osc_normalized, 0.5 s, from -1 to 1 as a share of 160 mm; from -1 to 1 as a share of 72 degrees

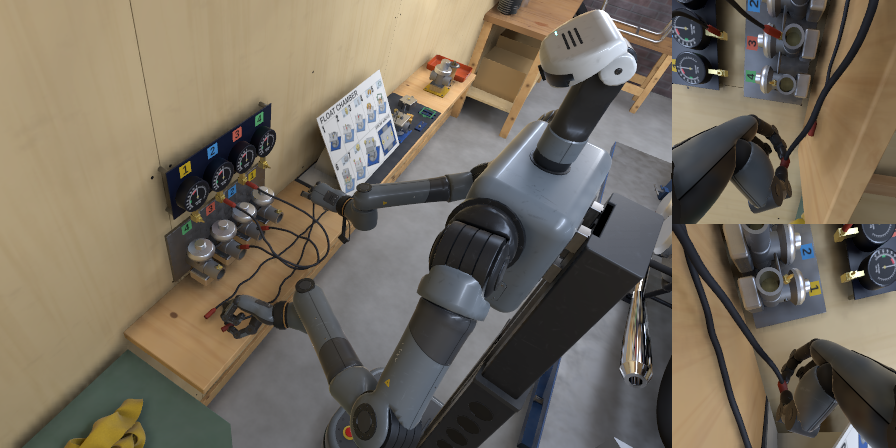R 608 -136 53, 63 -44 -64, 77 42 47, 0, tips 15 36 107, 25 57 109, 6 45 63, -14 42 57. L 462 367 56, 31 70 -64, -92 7 -37, 0, tips 15 -36 107, 25 -58 109, 6 -45 63, -14 -43 56. Base. Camera 10 736 1039, 35 -60 -72, -78 -61 14

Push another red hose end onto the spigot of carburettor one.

[-0.294, 0.161, 0.223, 0.328, -0.162, 0.175, 1.00, 0.001, 0.009, -0.012, 0.000, -0.010, -0.012, 0.000, 0.000, 0.000, 0.000, 0.000, 0.000, 0.003, -0.115, 0.316, -0.100, -0.172, -0.271, 1.00, 0.010, -0.059, -0.045, -0.006, 0.053, -0.047, 0.000, 0.001, 0.008, -0.001, 0.001, 0.008, 0.000, 0.000, 0.000]
